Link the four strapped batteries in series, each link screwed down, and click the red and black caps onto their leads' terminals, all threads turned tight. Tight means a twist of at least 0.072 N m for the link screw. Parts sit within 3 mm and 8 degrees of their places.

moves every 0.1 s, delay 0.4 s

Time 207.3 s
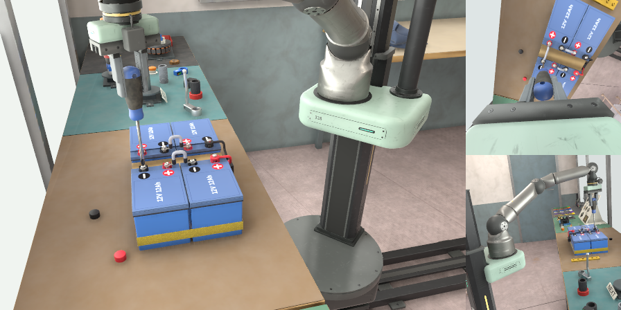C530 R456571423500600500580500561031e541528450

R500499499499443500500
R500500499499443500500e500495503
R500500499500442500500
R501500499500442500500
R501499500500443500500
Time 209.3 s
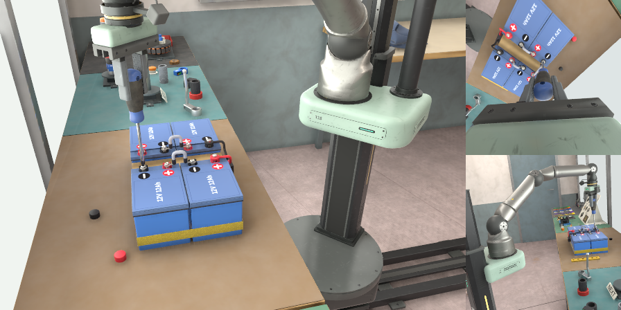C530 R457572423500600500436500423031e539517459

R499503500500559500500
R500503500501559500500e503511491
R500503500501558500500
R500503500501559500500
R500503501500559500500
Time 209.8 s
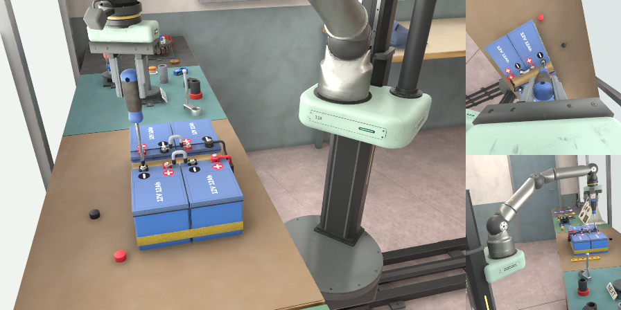C530 R456572423500600500403500523031e540521456

R501503501500559500500
R501503500501559500500
R501503500501559500500
R501503500501559500500
R501503500500559500500
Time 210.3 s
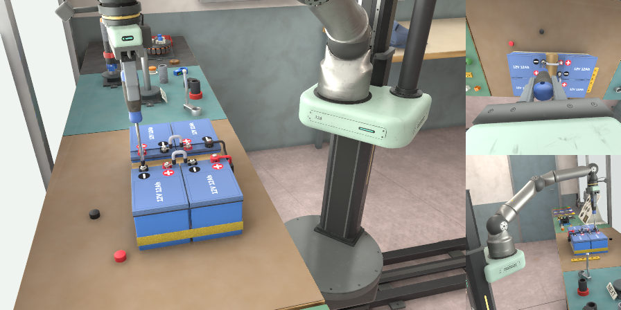C530 R456572423500600500477501597031e541525452

R501503500500559500500
R501503500500558500500
R501503499501558499500e500512495
R501503499501559499500
R502503499500555500500
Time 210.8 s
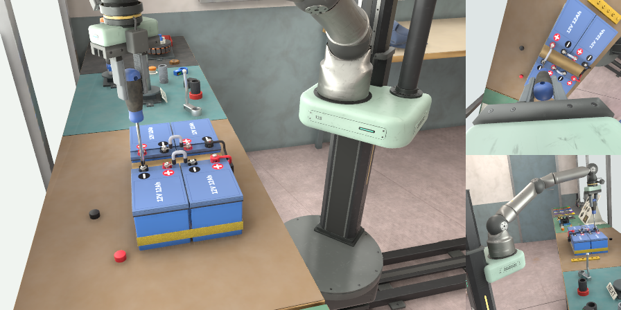C530 R456572424500600500569500572031e542529450

R502503499500534500500
R501503499501513500500
R500503499500503499500
R500503500
R500502500
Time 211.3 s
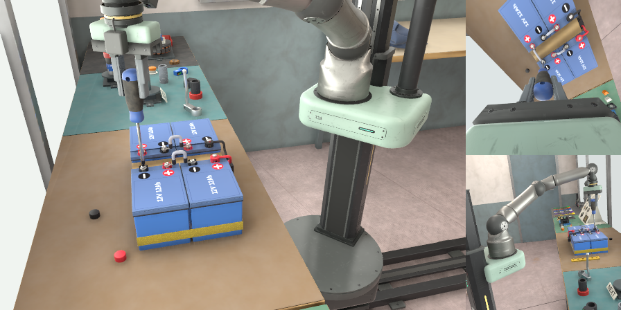C530 R456572424500600500596500472031e542533447

R501499499
R501496499500497500500
R500495500500476500500
R499497501500454499500
R499499501500444500500
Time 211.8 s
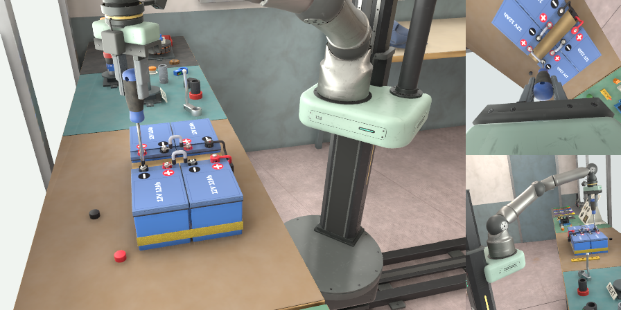C530 R457572423500600500589500453031e542533447

R499499500500442500500
R500500499500443500500
R499500500500443500500e500497502
R499500500500442500500
R499500499500442500500
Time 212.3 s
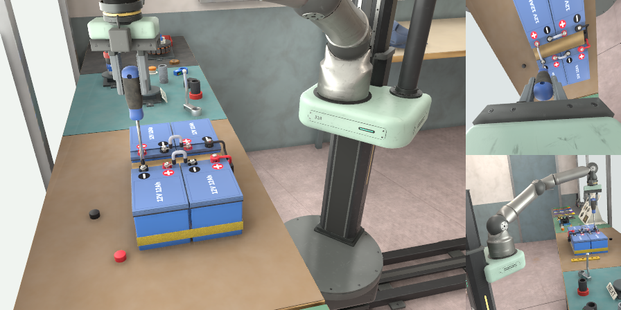C530 R456571424500600500599500510031e542530449

R499499500500443500500
R500499499500443501500
R500500499500442500500
R500500499500442500500
R500500499500442500500
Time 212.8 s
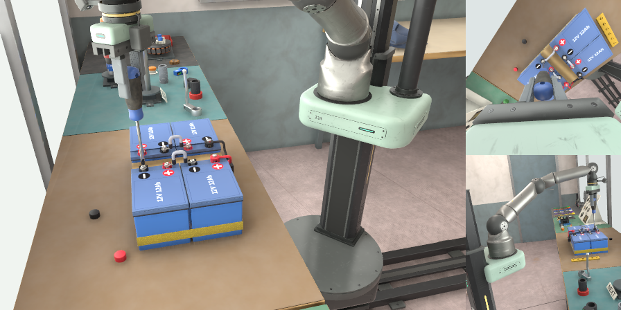C530 R456571423501600500546500589031e541528451

R501500499500442500500
R500499499500443500500
R500499500500443499500
R501500500500442499500
R501500500500442500500
